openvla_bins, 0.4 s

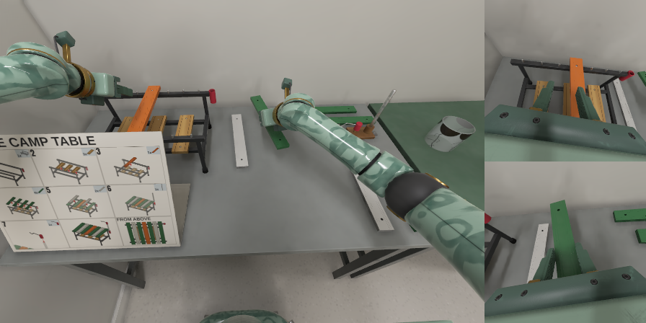R 90 -154 689, -21 -16 96, 96 -20 18, 39. L -344 -195 555, 7 -18 98, 100 8 -6, 43. Base. Camera 541, 0 -63 -78

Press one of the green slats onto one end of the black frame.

90 94 72 128 119 116 67 128 128 128 128 128 128 99 128 128 128
